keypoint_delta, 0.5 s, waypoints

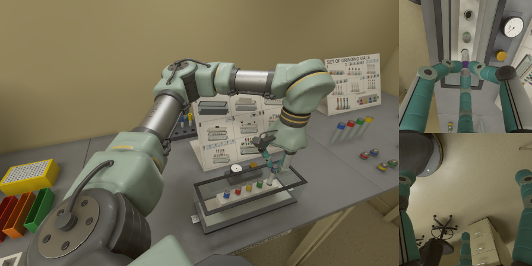R 508 178 -232, 0 100 0, 73 0 -69, 142, tips 0 -84 145, 73 42 146, -72 42 146. L 211 369 345, -1 100 0, -81 -1 59, 10, tips 0 13 146, 11 -6 146, -11 -6 146. Base. Head 51 36. Camera 512, 0 59 80, 100 0 0

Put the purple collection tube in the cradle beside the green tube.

R500500501499499499499500499t500500500i499500501m500500500 L499536500510500494494500506t500487493i484509491m516509490 B500500499
